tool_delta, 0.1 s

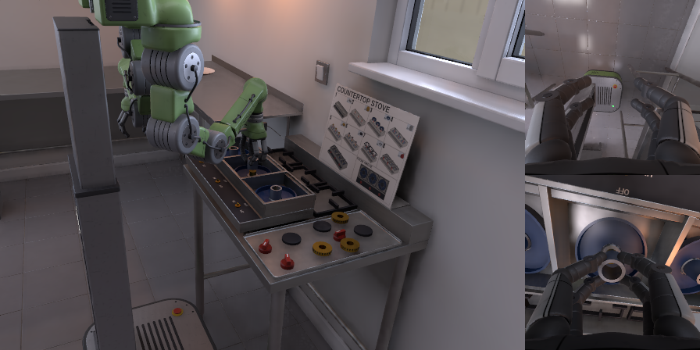R -4 616 1415, 0 100 0, -60 0 80, 14, tips 19 -15 145, 18 15 145, -18 15 146, -18 -17 146. L -481 608 1623, 0 100 0, 87 0 49, 60, tips 18 38 147, 18 -38 146, -18 -38 146, -18 38 146. Base. Camera 728, 2 43 90, 100 -5 0

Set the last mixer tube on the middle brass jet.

R500499505499500500486t499513494i501480491m501481491r501523489 L500500500500500500501t500500500i500499501m500499501r500501501 B500500500
